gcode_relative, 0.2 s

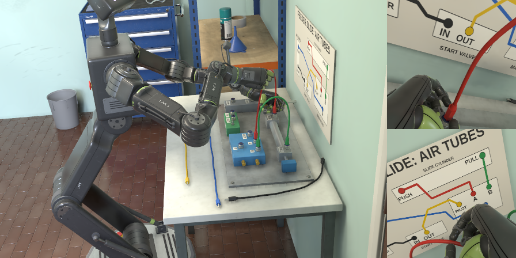R 573 -147 1098, 63 61 -49, 74 -67 11, 0, tips 18 35 106, 19 55 107, 6 44 67, -10 41 60, -22 40 54. L 644 -49 892, 2 -84 -54, -100 -2 -1, 11, tips 17 -29 107, 17 -65 108, 7 -43 74, -10 -41 65, -22 -39 59. Base. Camera 4 -1824 1802, 15 88 -46, 98 -20 -8

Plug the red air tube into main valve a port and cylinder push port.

T1 G91 G1 X0.0 Y0.0 Z0.0 A0.0 B0.0 C0.0 S13.0
T1 M100 (thumb) -0.1 -4.9 1.4
T1 M100 (index) -0.7 6.0 0.6
T1 M100 (middle) 0.4 0.0 2.0
T1 M100 (little) 0.1 -0.3 2.9
T2 G91 G1 X0.0 Y0.0 Z0.0 A0.0 B0.0 C0.0 S10.8
T2 M100 (ring) 0.0 1.1 0.6
